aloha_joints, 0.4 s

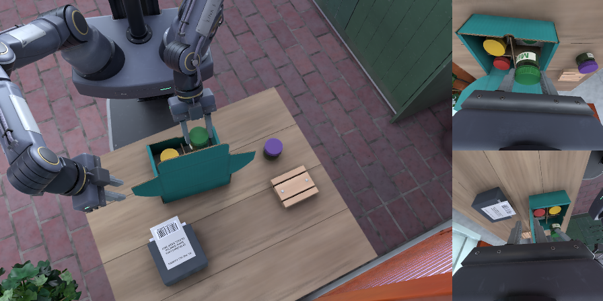R joints 5 49 41 48 -22 89 -69, 596 -75 216, -3 47 -88, -100 -6 0, 25. L joints -35 13 -10 118 -51 40 65, 453 131 137, 50 7 -86, -14 99 0, 51. Torso joints 416. Base. Camera 901 82 1073, -39 11 -92, 19 98 4
[-0.614, 0.227, -0.181, 2.065, -0.891, 0.706, 1.141, 0.46, 0.089, 0.863, 0.720, 0.832, -0.384, 1.555, -1.206, 0.22, 0.416, 0.000, 0.000, 0.000]

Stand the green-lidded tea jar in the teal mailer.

[-0.611, 0.264, -0.202, 2.098, -0.949, 0.645, 1.206, 0.38, 0.089, 0.863, 0.720, 0.831, -0.384, 1.555, -1.206, 0.22, 0.416, 0.000, 0.000, 0.000]
